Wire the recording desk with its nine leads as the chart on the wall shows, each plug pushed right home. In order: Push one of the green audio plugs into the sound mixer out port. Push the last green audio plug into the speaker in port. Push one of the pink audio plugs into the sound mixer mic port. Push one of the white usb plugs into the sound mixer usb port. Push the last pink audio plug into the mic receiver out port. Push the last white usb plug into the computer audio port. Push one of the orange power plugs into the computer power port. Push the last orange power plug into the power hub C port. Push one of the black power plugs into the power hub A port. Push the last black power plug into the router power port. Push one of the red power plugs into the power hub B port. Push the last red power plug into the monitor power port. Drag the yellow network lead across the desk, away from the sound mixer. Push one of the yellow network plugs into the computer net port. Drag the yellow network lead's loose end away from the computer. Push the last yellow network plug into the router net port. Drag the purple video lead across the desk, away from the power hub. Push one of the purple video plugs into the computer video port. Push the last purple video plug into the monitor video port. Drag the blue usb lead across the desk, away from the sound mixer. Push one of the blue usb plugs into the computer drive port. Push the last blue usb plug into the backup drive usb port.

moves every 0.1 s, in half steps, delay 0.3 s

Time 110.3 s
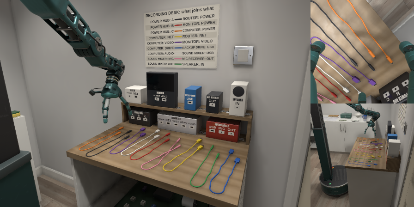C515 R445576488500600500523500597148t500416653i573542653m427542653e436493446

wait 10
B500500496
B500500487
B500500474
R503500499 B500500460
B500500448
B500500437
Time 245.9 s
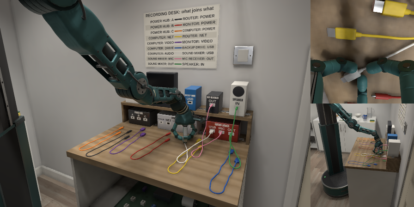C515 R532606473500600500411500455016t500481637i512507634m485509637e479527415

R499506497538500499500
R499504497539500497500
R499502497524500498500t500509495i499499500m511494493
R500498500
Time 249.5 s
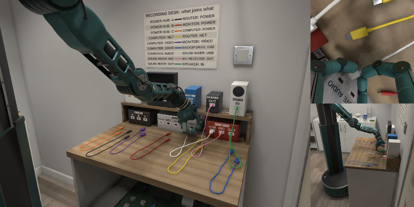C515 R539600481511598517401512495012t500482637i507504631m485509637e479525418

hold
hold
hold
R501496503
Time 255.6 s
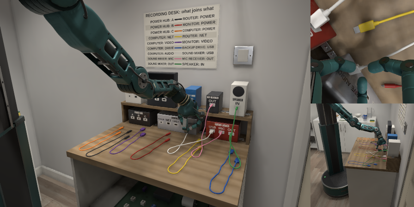C515 R539595484511597519401512495027t500478636i518510636m481511637e480523419

R489492461
R489498449
R488502442
R490504450
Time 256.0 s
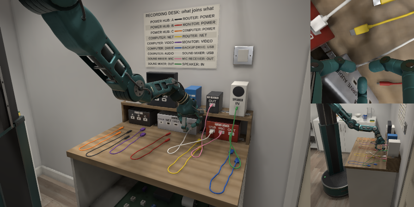C515 R537593479511597519401512495027t500478636i519511637m481511637e476531412

R496504472
R500500493
hold
hold
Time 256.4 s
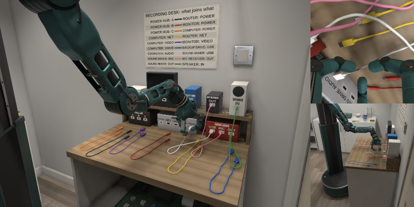C515 R535593469511597520401512495027t500478636i519511637m481511637e472538404

hold
R500498500e500510500
Re500520500
Re500530500
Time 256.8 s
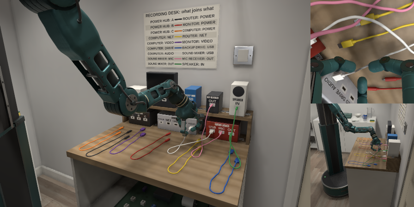C515 R535593469511597519401512495027t500478636i519511637m481511637e472538404

Re501532503
Re501536503
Re502534504
R500500500e502530504
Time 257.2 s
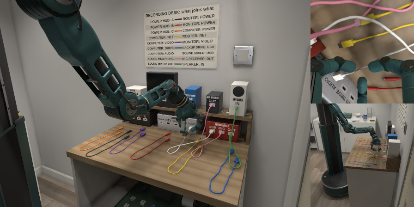C515 R535593469511597519401512495027t500478636i519511637m481511637e472543404

Re501522503
hold
hold
hold
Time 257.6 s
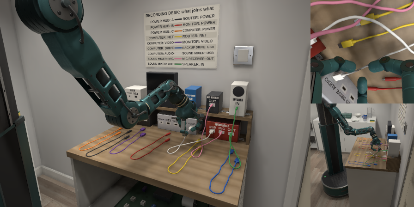C515 R535593469511597519401512495027t500478636i519511637m481511637e472548405

hold
R465486519497504501500t500502500i498499500m502499500
R431474538493506503500t500501499i498499498m502499498
R408472545493506503500t500503498i495497497m505497497
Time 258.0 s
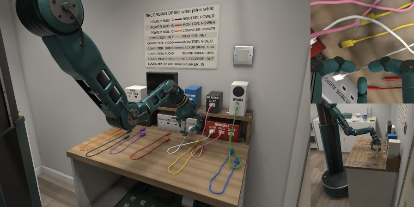C515 R535593469511597519401512495027t500478636i519511637m481511637e472549405

R402484539492504505500t500500499i499499500m501499500
R400496531494504506500t500502499i497498499m503498499
R399502528494504506500t500500502i501501502m500500502
R399506526492504505500t500501501i498499500m501499500
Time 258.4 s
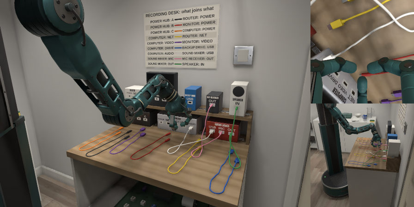C515 R519589477510598515401510498020t500481635i515509635m484509635e466548410

R396506526493504503500i501501501m499501501
R399504526495504504500
R399506526494504506500
R399506526494504506500
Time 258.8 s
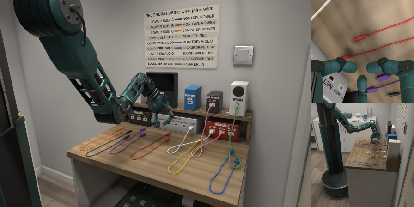C515 R498589482507599511400507501019t500481636i515508636m485509636e458548415

R399506526495504504500
R399504526495504504500
R399504526492504505500
R399504526492504505500
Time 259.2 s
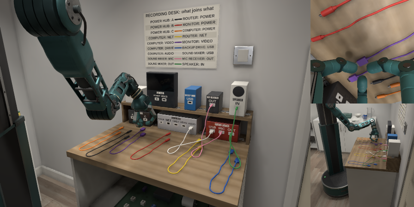C515 R477591488505600507400505504020t500481636i516509636m484509636e450545420

R399506526494504506500
R399506526495504504500
R404504524495504504500
R437502516
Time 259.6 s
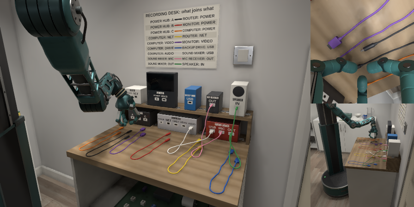C515 R456592493502600502400502506020t500481636i516509636m484509636e441539427

hold
hold
hold
hold
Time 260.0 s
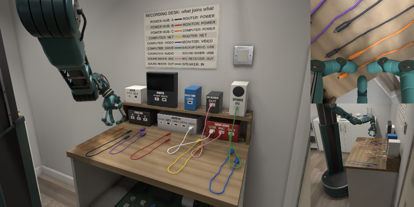C515 R443592496501600500400501508020t500481636i516509636m484509636e434532432

hold
R508524495499498502500
R517548491
R518558490499498502500
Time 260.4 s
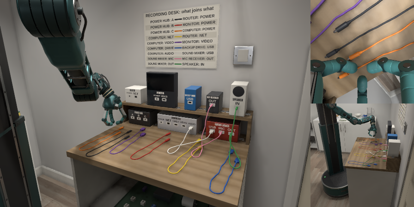C515 R443592496501600500400500508020t500481636i516509636m484509636e435533432

R510548494
R504536498
R501524498
R500516500
